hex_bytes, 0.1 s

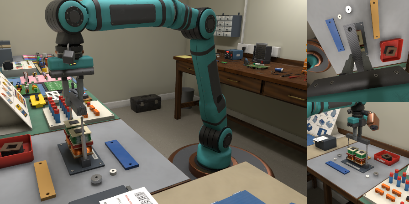R -221 216 675, 0 100 0, -87 0 -49, 24. Base. Camera 390, 0 31 95, 100 -1 0

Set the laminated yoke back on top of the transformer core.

80280182C800800800D8E800800800
